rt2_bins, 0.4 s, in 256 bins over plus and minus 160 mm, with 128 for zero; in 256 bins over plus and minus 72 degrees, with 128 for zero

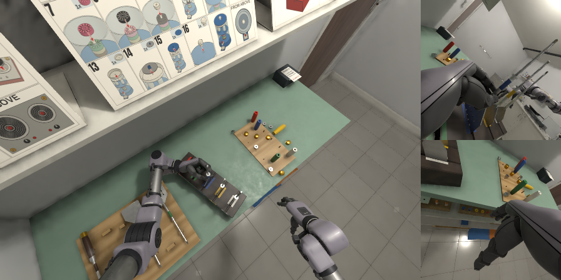R 195 -337 72, -21 0 -98, 98 4 -21, 96, tips 15 -12 123, 26 105 124, 5 106 125, -16 106 122, -40 102 103. L 388 -13 145, -76 -65 0, -64 75 -15, 4, tips 16 -36 124, 21 -56 125, 5 -54 124, -12 -43 56, -28 -40 51. Base. Camera 222 -7 851, 44 -5 -90, -11 -99 0

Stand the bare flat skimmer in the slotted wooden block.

0 128 128 128 128 128 128 0 128 128 128 128 128 128 128 128 128 128 128 128 128 128 128 128 128 121 128 128 128 255 128 128 128 128 128 128 128 128 128 128 128 128 128 128 128 128 128 128
